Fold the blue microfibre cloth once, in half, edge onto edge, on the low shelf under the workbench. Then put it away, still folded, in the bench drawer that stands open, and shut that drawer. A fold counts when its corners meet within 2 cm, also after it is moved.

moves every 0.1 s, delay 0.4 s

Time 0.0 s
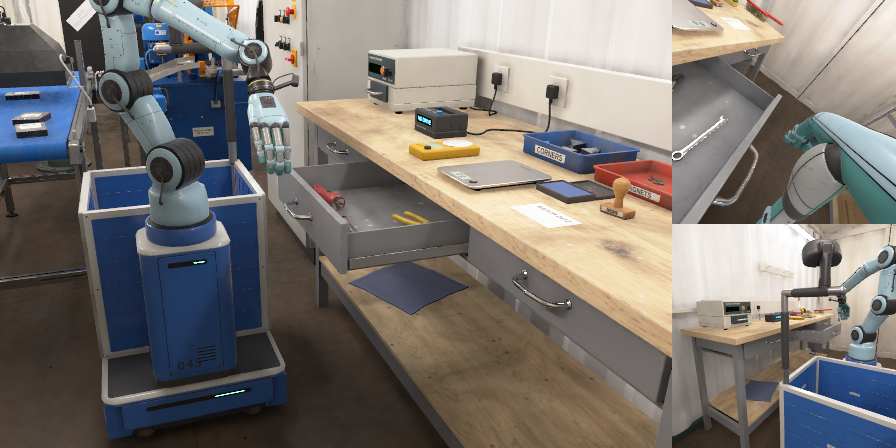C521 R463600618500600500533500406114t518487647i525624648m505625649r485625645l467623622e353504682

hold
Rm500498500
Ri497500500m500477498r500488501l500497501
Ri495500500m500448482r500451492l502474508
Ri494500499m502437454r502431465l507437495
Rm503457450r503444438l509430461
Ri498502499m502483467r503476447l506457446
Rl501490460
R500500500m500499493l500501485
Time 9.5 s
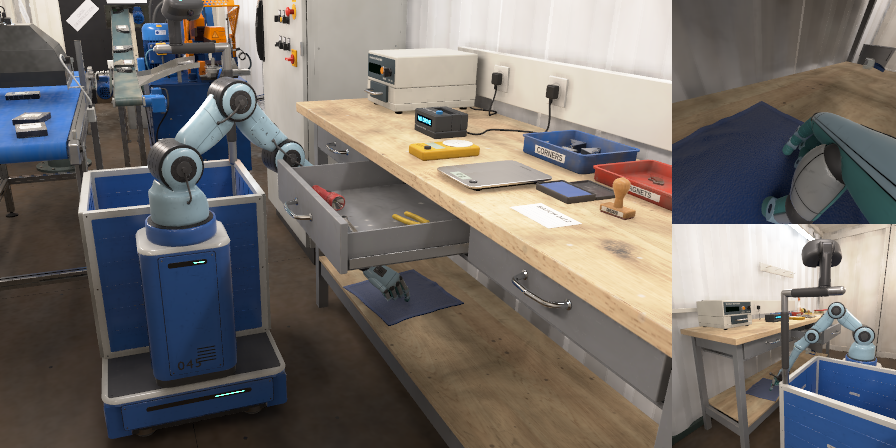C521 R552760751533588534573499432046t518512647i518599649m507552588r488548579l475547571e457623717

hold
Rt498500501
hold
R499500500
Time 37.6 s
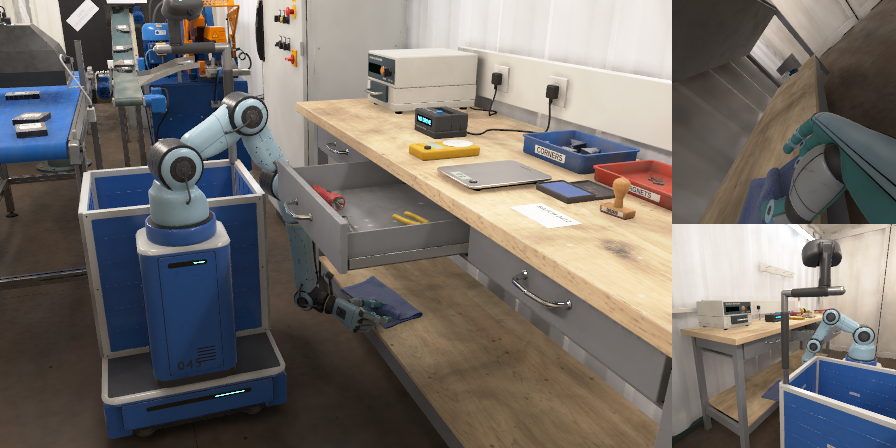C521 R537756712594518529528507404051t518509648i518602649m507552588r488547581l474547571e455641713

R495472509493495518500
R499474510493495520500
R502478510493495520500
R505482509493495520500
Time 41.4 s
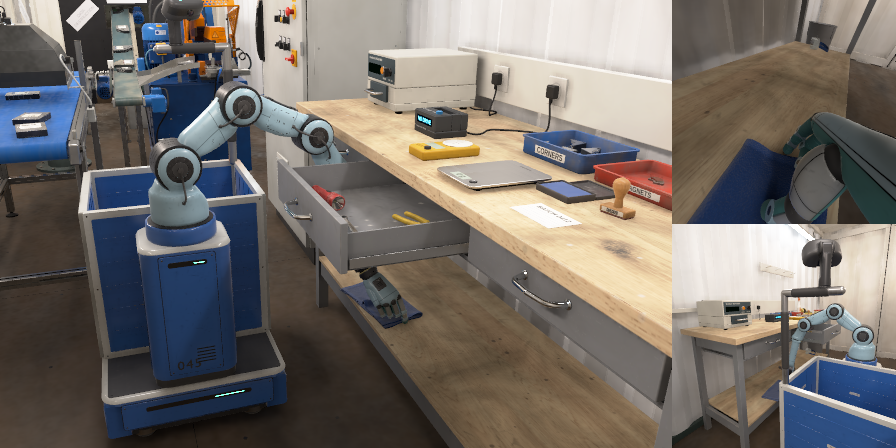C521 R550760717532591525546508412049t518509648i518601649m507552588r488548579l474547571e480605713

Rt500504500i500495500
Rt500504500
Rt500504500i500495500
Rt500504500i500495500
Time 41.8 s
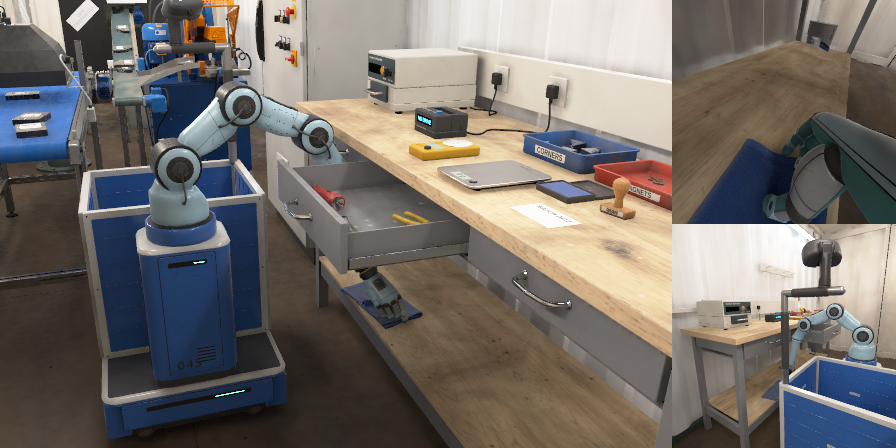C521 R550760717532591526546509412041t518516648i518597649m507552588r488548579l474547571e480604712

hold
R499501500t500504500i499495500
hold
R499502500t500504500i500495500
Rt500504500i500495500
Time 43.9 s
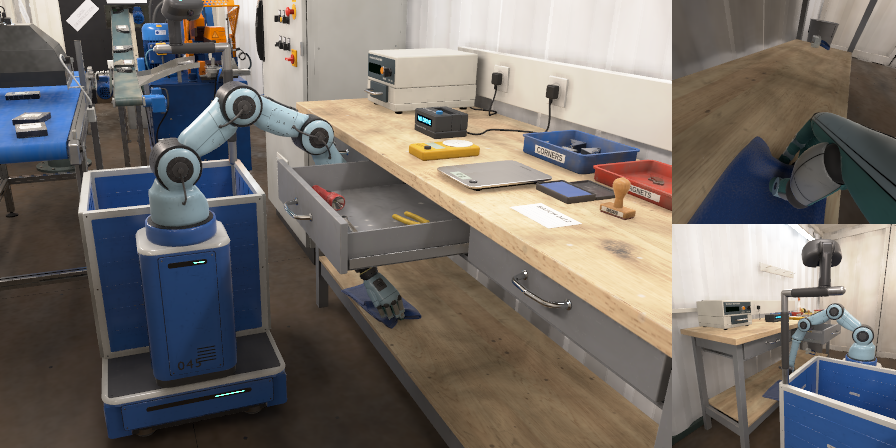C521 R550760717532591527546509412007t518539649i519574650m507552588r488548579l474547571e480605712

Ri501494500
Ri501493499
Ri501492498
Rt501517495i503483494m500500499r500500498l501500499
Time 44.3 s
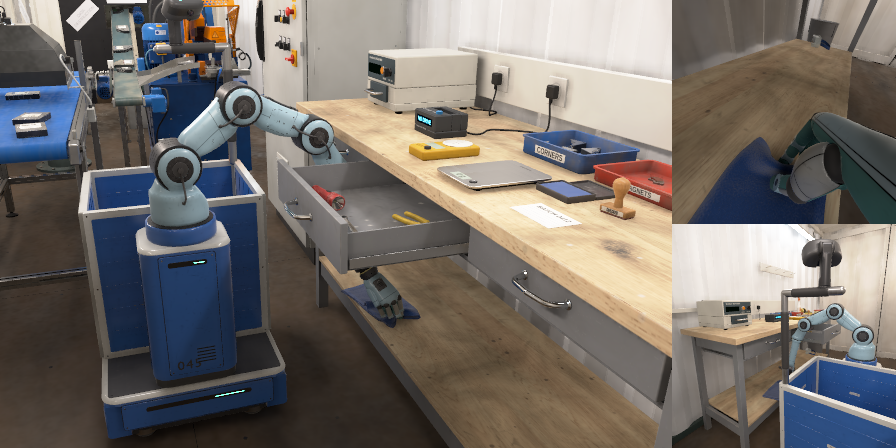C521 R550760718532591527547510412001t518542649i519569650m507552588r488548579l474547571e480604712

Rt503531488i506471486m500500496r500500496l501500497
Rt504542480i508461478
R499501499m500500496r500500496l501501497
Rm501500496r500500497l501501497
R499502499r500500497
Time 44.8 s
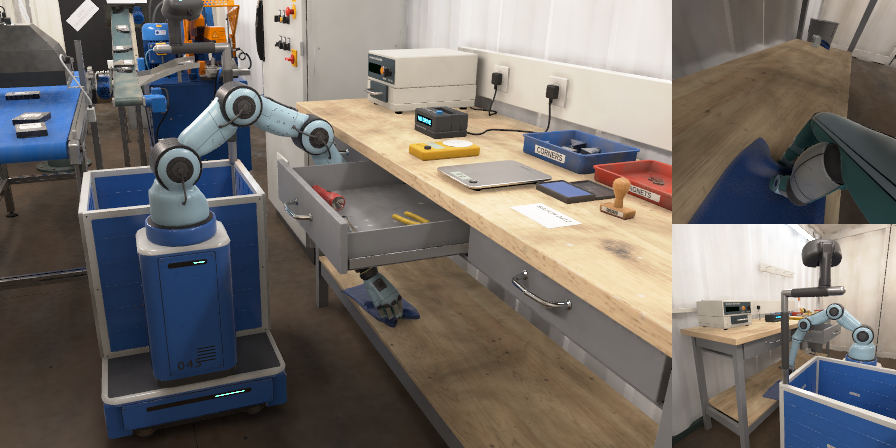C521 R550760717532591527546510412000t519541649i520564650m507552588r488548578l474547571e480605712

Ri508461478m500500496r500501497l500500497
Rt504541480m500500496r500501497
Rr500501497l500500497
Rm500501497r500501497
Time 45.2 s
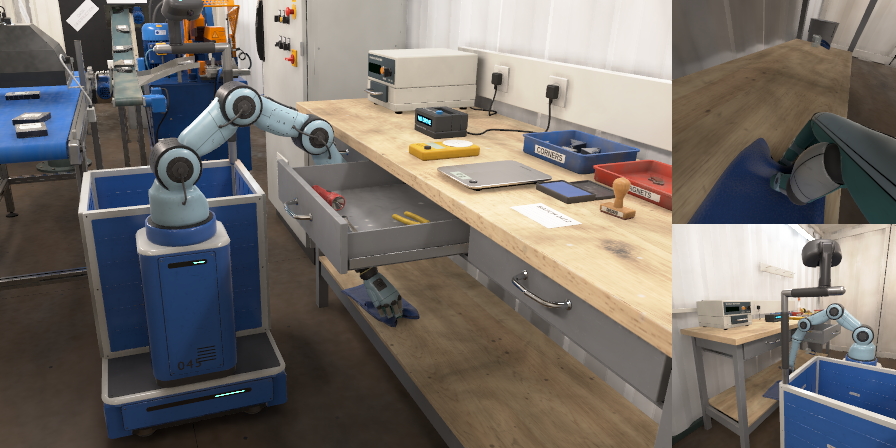C521 R550760717532591527546510412000t519543648i519563650m507552582r488548574l475548566e480605712

Rl500501498
Rm500501498r499501498
Rr499501498l500501499
Rr499502499
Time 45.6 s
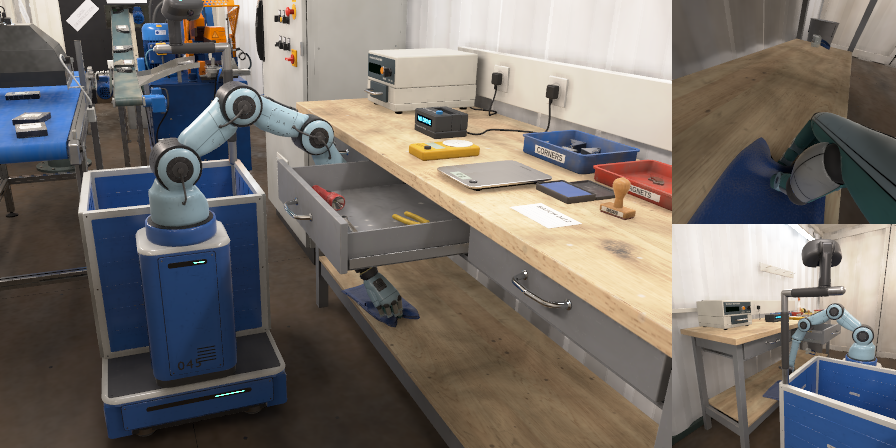C521 R550760718532591527546510412000t519543648i520563650m508552578r488549570l475548563e480605712

R498496501500501500500
R495487505501501499500
R492477509501502498500
R491468512502502496500i508460478r500500499
R489462514502503496500
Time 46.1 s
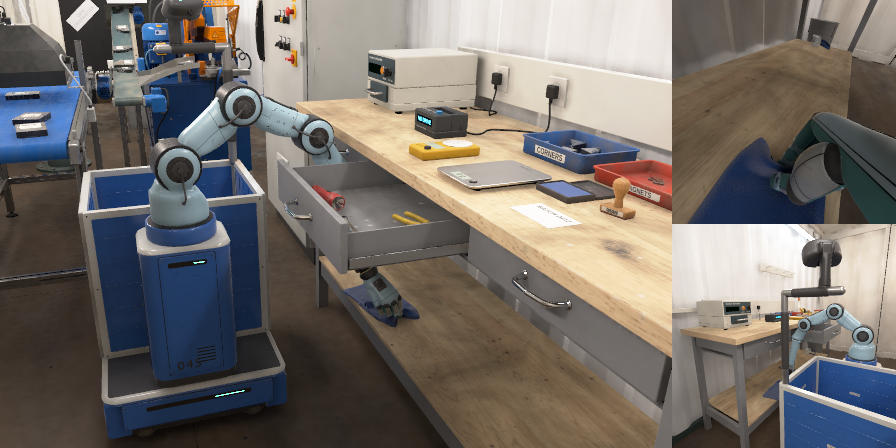C521 R550760717532591527546510412000t519543648i520563650m508553575r488551567l474549561e480605712

R484459515502503497500
R478456516501503498500
R469454515501503499500
R462453515500504499500
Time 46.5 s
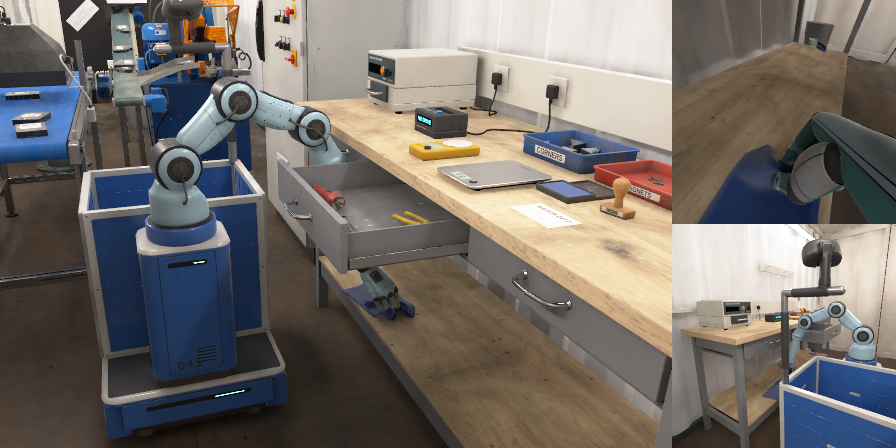C521 R548752720535589528545510411000t519543648i520563650m508553575r488551567l474549561e477599714

R458452515499504500500
R456451514
R454451512499502502500
R453451508498501503500
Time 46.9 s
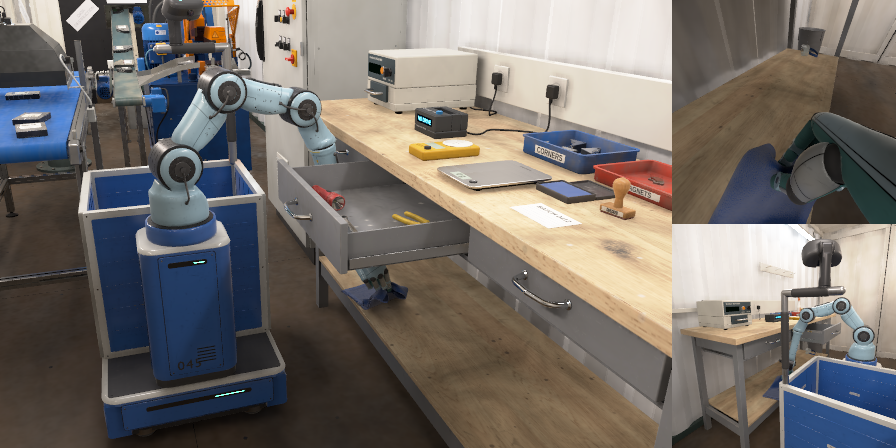C521 R539736726539588528541510410000t519543648i520563650m508553575r488551566l474549560e470585717

R452452504497500505500
R451453499497498507500
R451454495497497509500
R451454493496496510500
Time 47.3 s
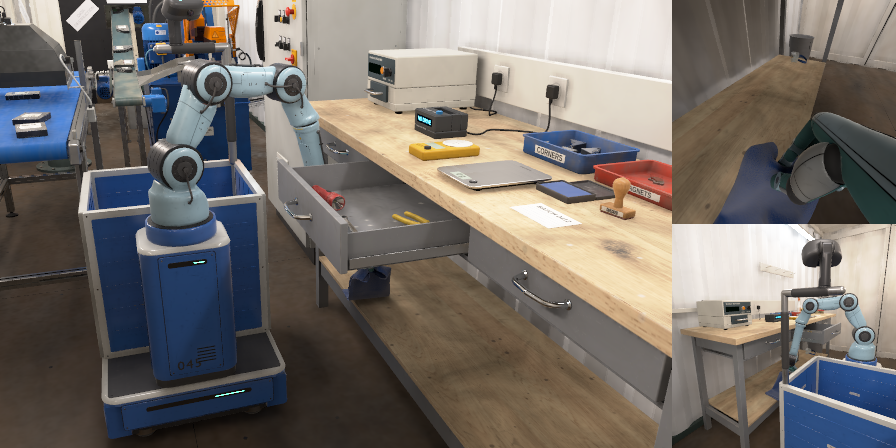C521 R526722729540588525538509408000t518543648i520563650m508553575r488551566l474549560e459568721

R451455492496496510500
R452454491496496510500
R454452491496496509500
R459447492496496509500e460450475
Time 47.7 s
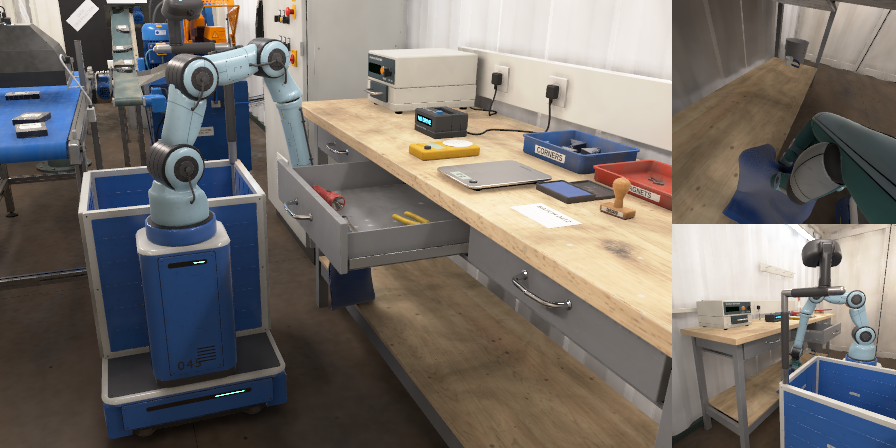C521 R507703729533592523539508408000t518543648i520563650m508553575r488551566l474549560e447550720

R464443493496496508500
R470440494497497508500
R476437495498498507500
R483435496498499506500
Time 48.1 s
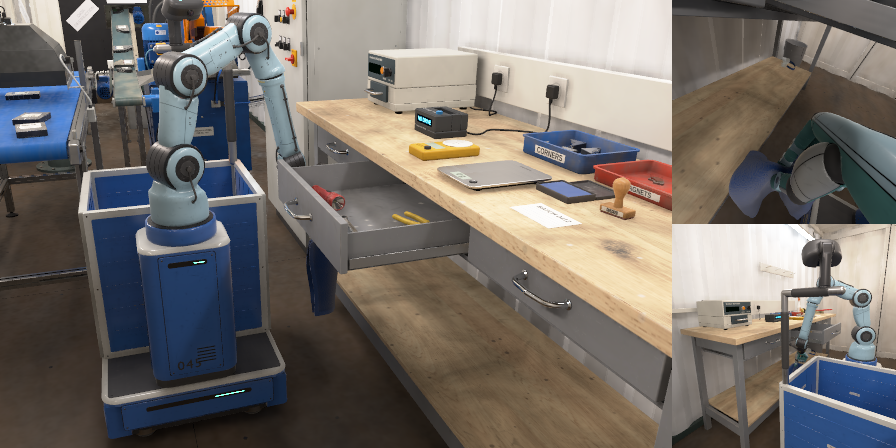C521 R490687725523596519543508410000t519543648i520563650m508553575r488551566l474549560e435532715

R488433498498499505500
R492433498498499504500
R494433499
R495438498499499503500
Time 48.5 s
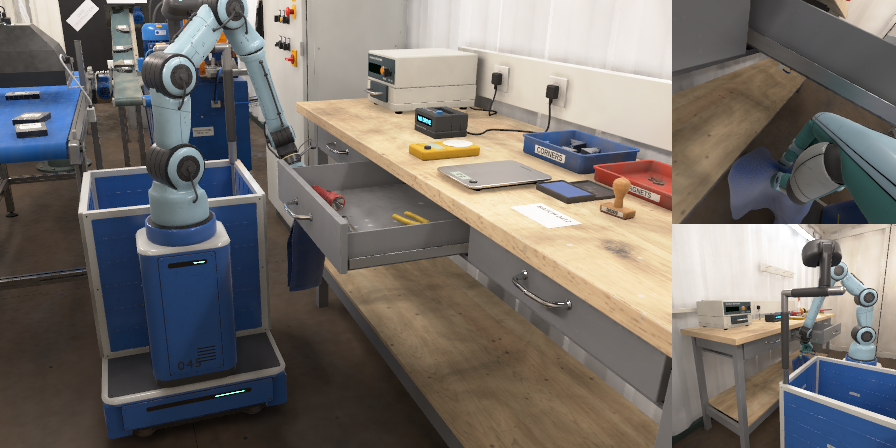C521 R480667723515598517545508411000t519543648i520563650m508553575r488551566l474549560e420515704

R496447499499500503500
R497461499
R498476500499500502500
R499487500
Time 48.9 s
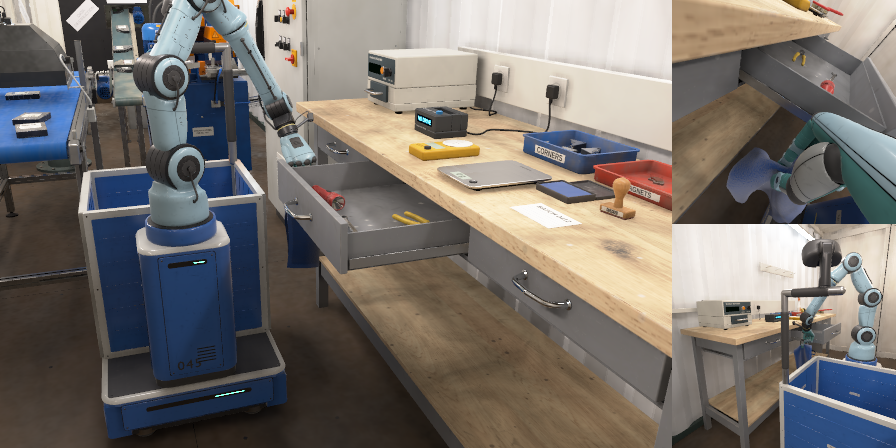C521 R476644722511598515545509411000t519543648i520563650m508553575r488551566l474549560e406503690

hold
hold
hold
hold
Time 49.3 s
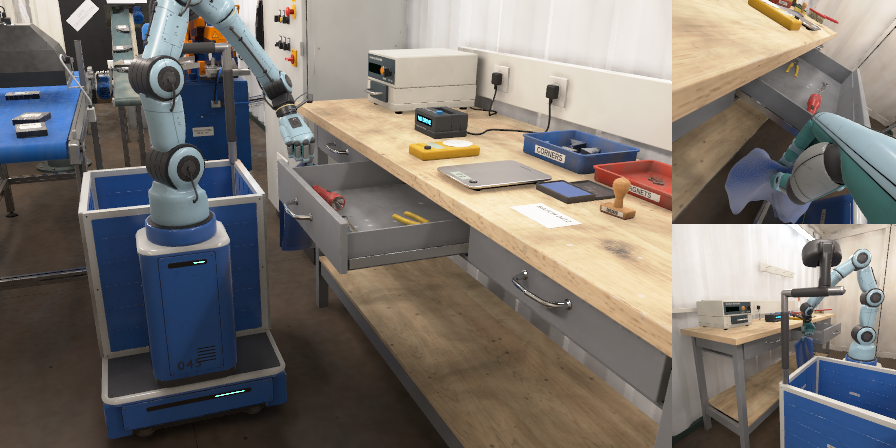C521 R475631722509599514545509411000t519543648i520563650m508553575r488551566l474549560e397499681

hold
hold
hold
hold
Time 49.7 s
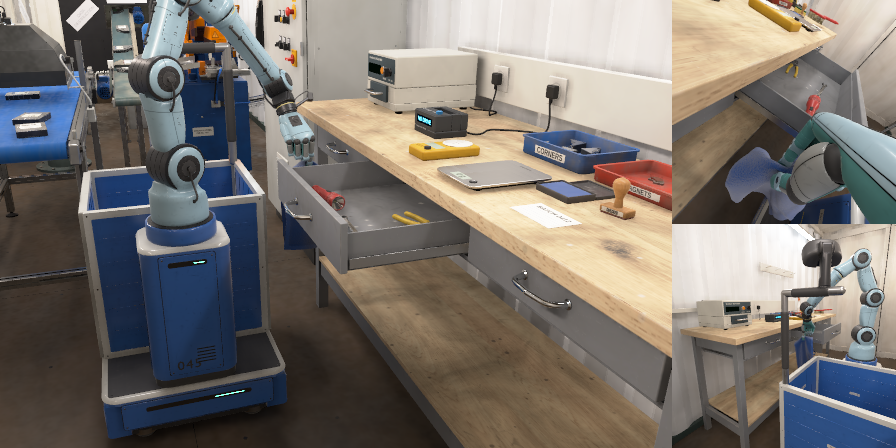C521 R475630722508599514545509411000t519543648i520563650m508553575r488551566l474549560e397498681

hold
hold
hold
hold
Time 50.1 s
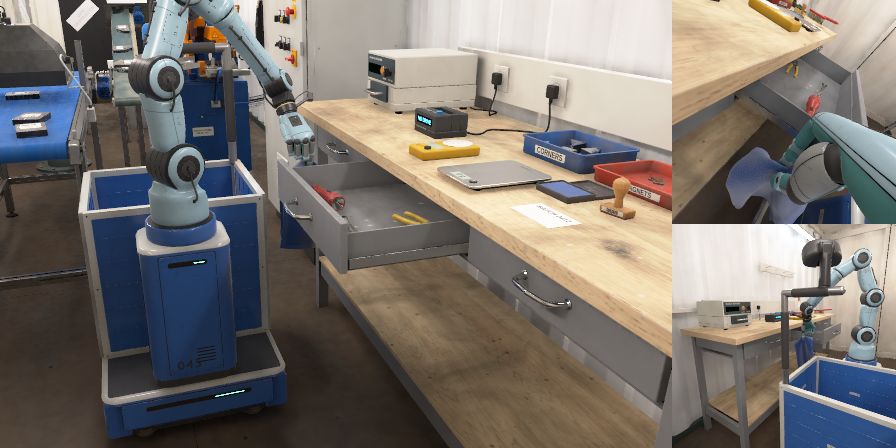C521 R475630722508599514545509411000t519543648i520563650m508553575r488551566l474549560e397498681

hold
hold
hold
hold
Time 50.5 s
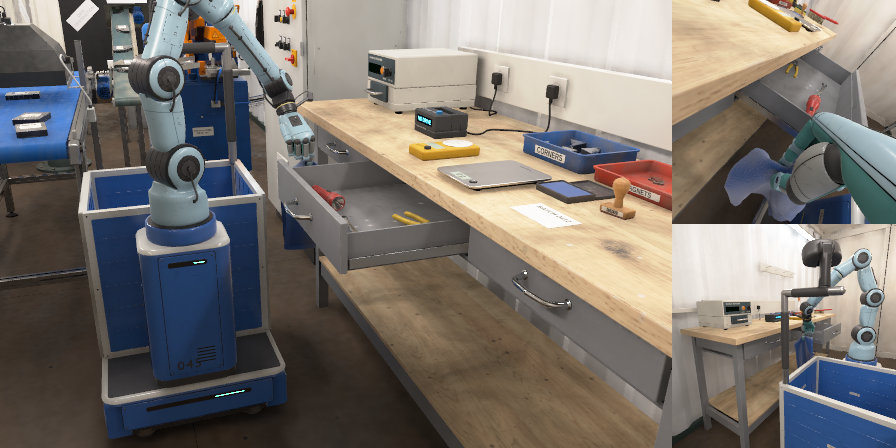C521 R475630722508599514545509411000t519543648i520563650m508553575r488551566l474549560e397498681

hold
hold
hold
hold
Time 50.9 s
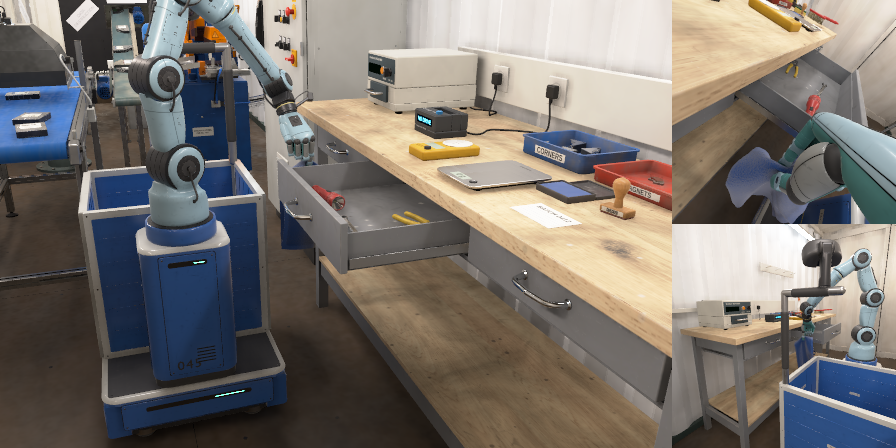C521 R475630722508599514545509411000t519543648i520563650m508553575r488551566l474549560e397498681

hold
hold
hold
hold
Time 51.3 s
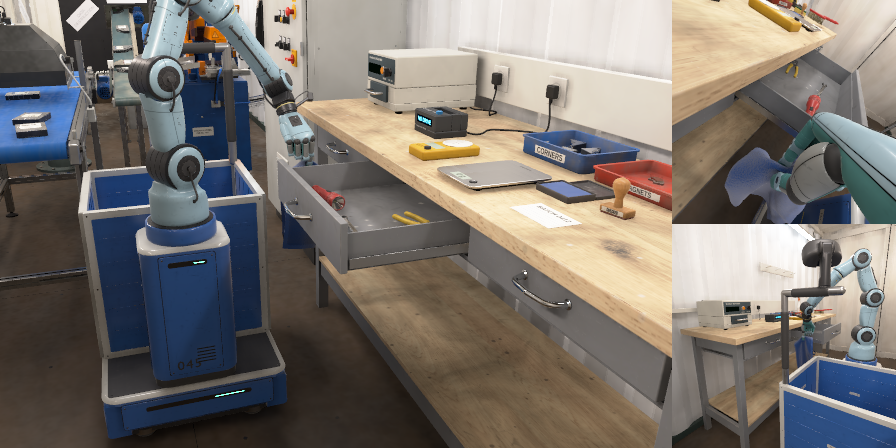C521 R475630722508599514545509411000t519543648i520563650m508553575r488551566l474549560e397498681

hold
hold
hold
hold
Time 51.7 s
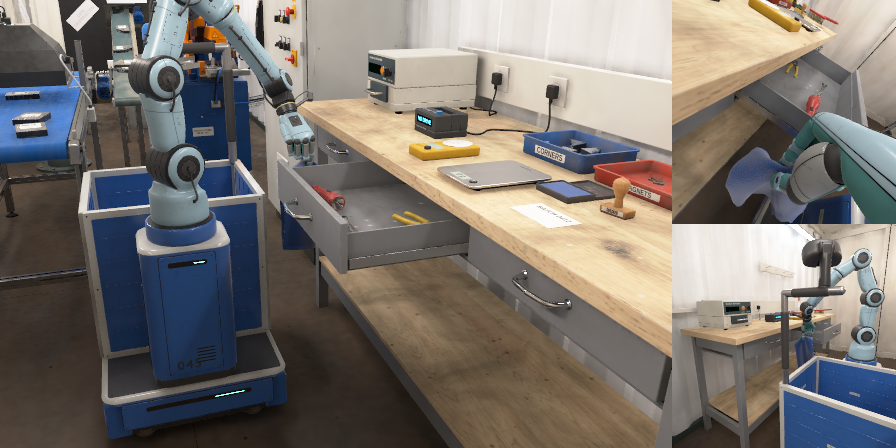C521 R475630722508599514545509411000t519543648i520563650m508553575r488551566l474549560e397498681

hold
hold
hold
hold
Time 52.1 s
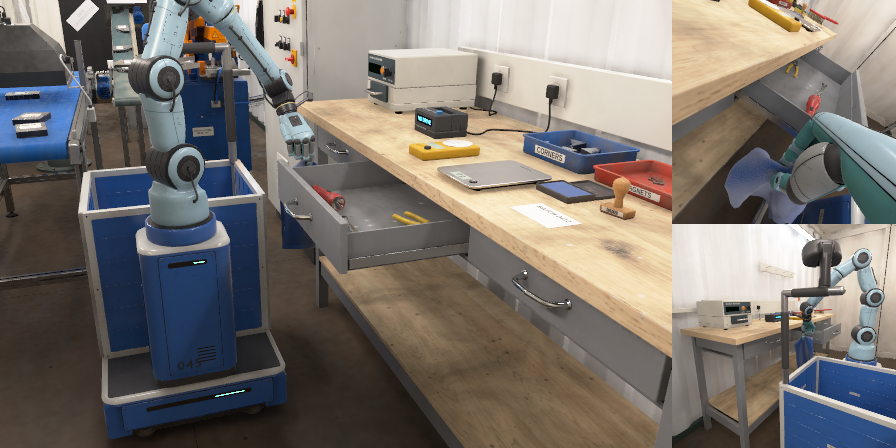C521 R475630722508599514545509411000t519543648i520563650m508553575r488551566l474549560e397498681

hold
R502490500
R505478500501501499500
R509462500501502498500
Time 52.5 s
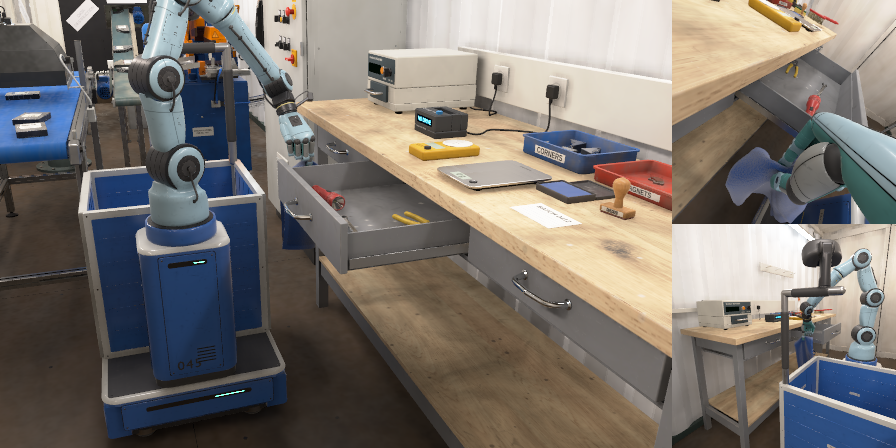C521 R475630722508599514545509411000t519543648i520563650m508553575r488551566l474549560e397498681

R511452500501502497500
R513445498501503496500
R515444495502503495500
R521451484503505493500
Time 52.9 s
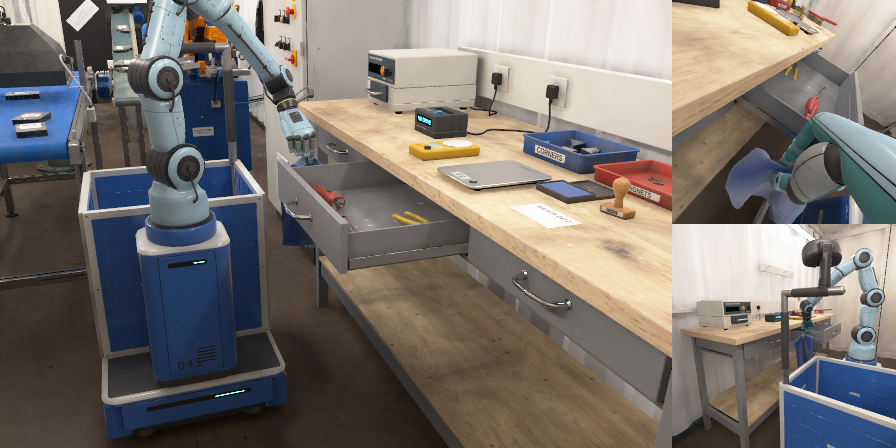C521 R476626722509599514545509411000t519543648i520563650m508553575r488551566l474549560e396498679

R526463472504506490500
R529481461505506487500
R530497454505506485500
R530509450505506485500
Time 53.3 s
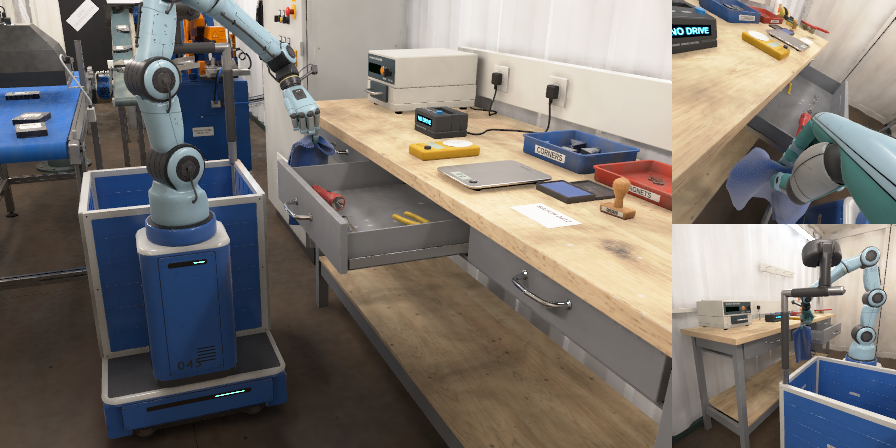C521 R481607721514598516542509410000t519543648i520563650m508553575r488551566l474549560e389496672

R530515449504505486500
R530517450504504488500
R531519451503504491500
R532519451502503493500
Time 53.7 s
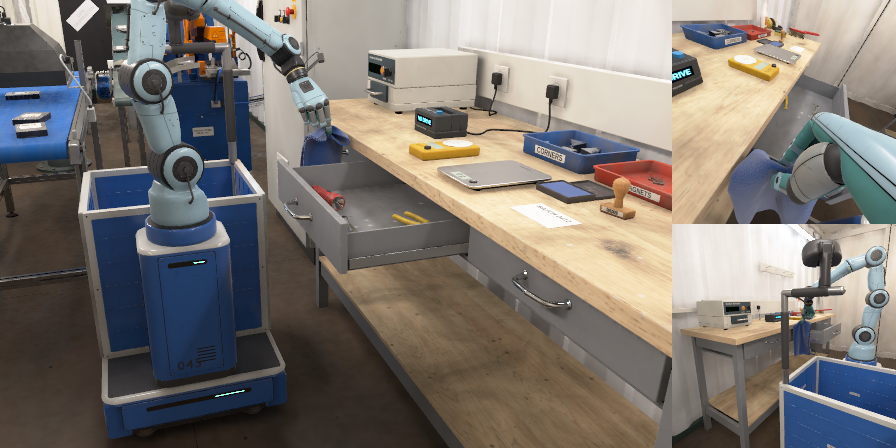C521 R492600708529593521537509407000t518543648i520563650m508553575r488551566l474549560e382496667

R533521452
R533521452
R533521453
R531519452
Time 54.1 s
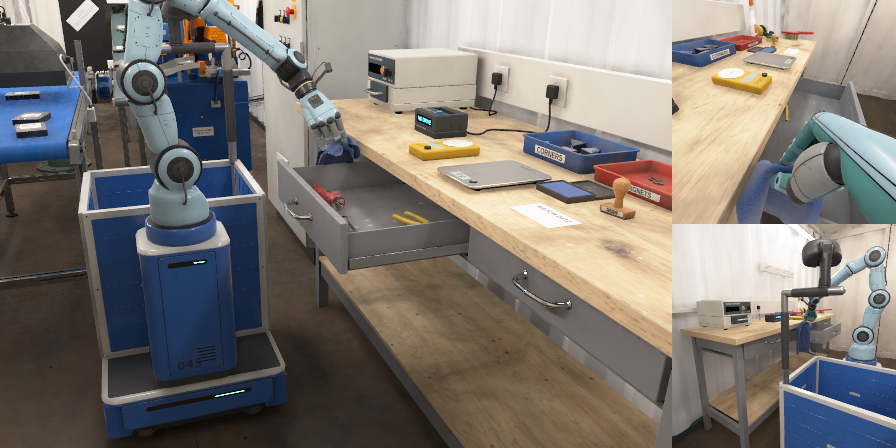C521 R504606691542588524534510406000t518543648i520563650m508553575r488551566l474549560e381497667

R529518451
R526515449
R525512448
R522509448
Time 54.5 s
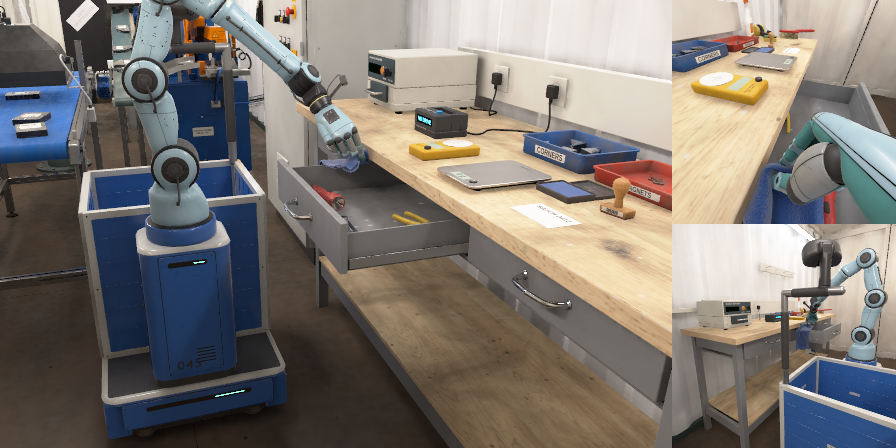C521 R515612677544587524533509406000t518543648i520563650m508553575r488551566l474549560e390498670

R520507448
R519506448
R518506447
R518506447
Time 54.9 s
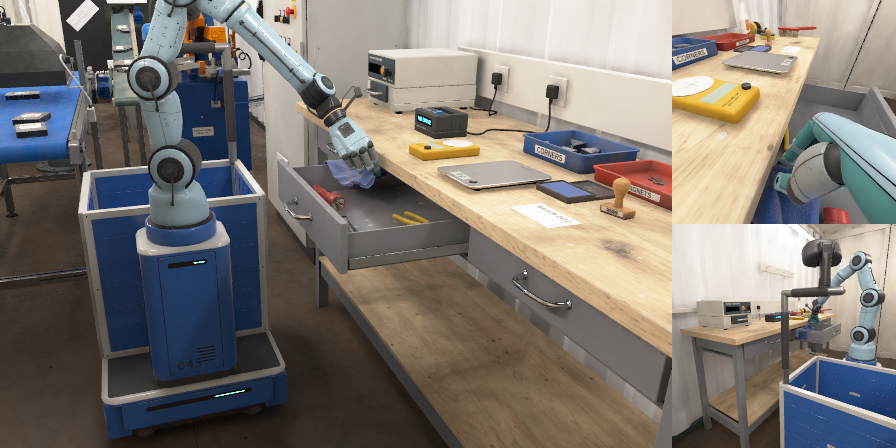C521 R526617657544587524533509406000t518543648i520563650m508553575r488551566l474549560e401499670

R517506447
R518505448
R518505448
R517507450
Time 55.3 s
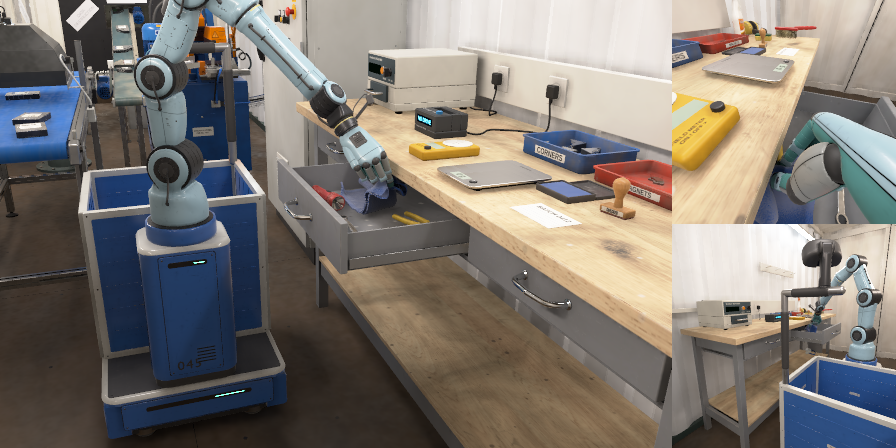C521 R533620639544586524533509406000t518543648i520563650m508553575r488551566l474549560e410500666

R516510452
R513514459
R510517466
R507517475
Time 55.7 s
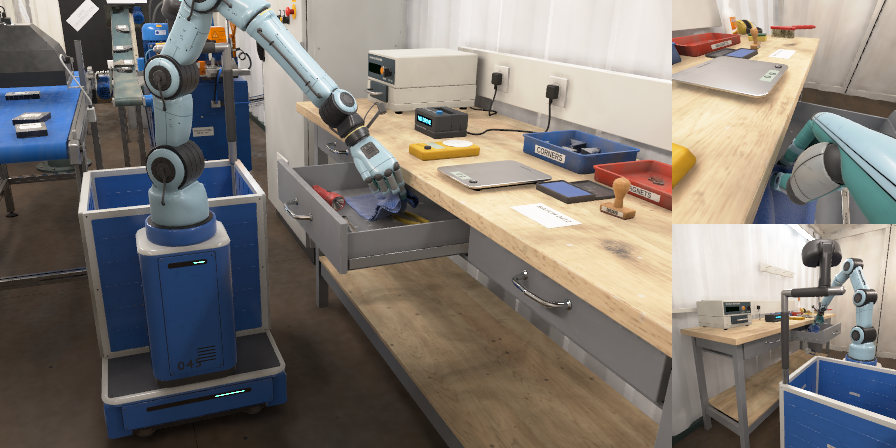C521 R540622621544586524533509406000t518543648i520563650m508553575r488551566l474549560e419502660

R505515481
R503509489
hold
hold
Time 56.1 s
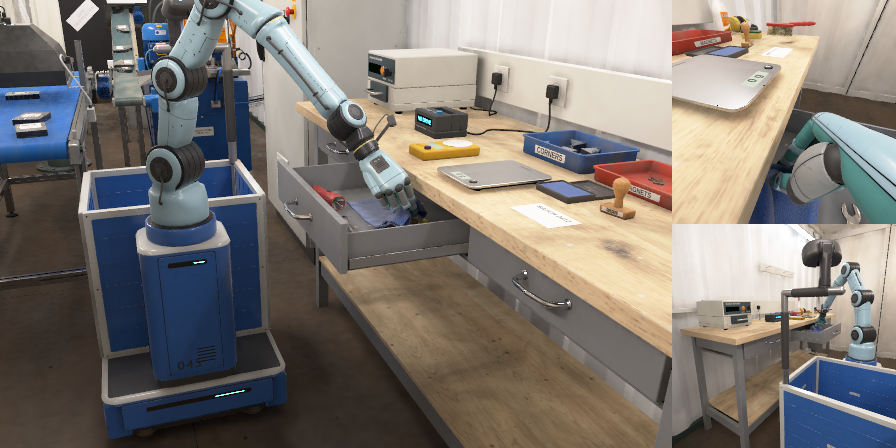C521 R544627607544587524533509406000t518543648i520563650m508553575r488551566l474549560e428505653

hold
hold
R500500500
hold
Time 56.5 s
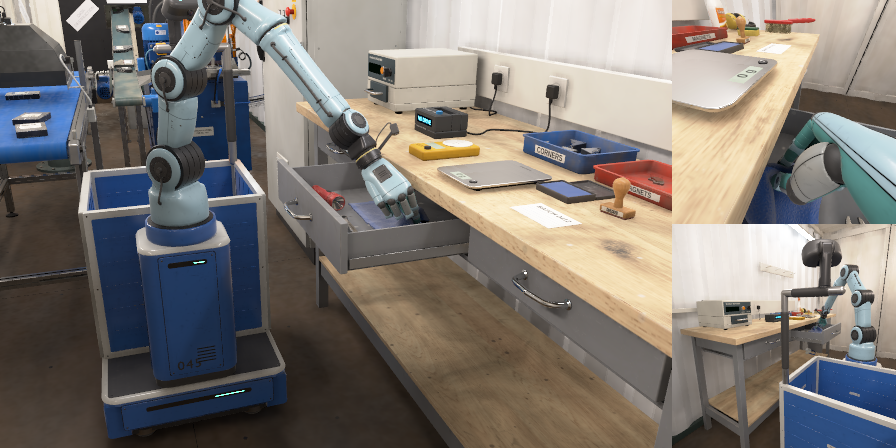C521 R545630603544586524533509406000t518543648i520563650m508553575r488551566l474549560e431509650

Rt504537483i507465481m500500501r500500501l500500501
Rt502517493i503485493m500499506r500497503l501499504
Rt500494499i499510499m500498509r500498506l501497509
Rt500486500i498519499m500500507r500498510l500499506
Rt500484500i498520499m500501505l500499503
Ri499513500m500500503r500500505l501500502
Rt500497500i500503500m499500503r500500502l501500502
